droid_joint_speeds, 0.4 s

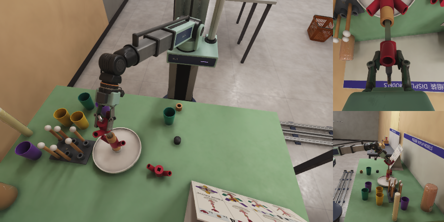R joints 22 105 120 120 11 -61 -15, 834 -283 268, 69 -11 -71, 15 99 0, 39. Torso joints 668. Base. Camera 1118 -15 815, -57 -6 -82, -13 99 2

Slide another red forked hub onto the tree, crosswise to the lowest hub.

[0.00, -0.13, -0.009, -0.009, 0.02, 0.13, -0.03, 0.70, 0.000, 0.000, 0.000, 0.000]
